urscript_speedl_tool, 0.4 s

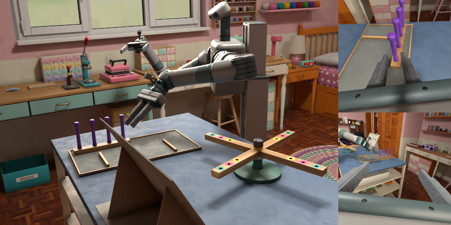R -245 256 2204, -16 10 -98, -98 5 17, 128. L -180 454 1357, -63 57 -52, -64 0 77, 32. Base. Camera 548, -1 29 96, 100 4 0

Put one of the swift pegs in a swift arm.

speedl(in_tool([0.000, 0.000, 0.000, 0.00, 0.00, 0.00]), a=5) # right
rq_move(0) # right
speedl(in_tool([0.000, 0.000, 0.098, 0.00, 0.00, 0.00]), a=5) # left
rq_move(191) # left
set_base([0.000, 0.000, 0.000])
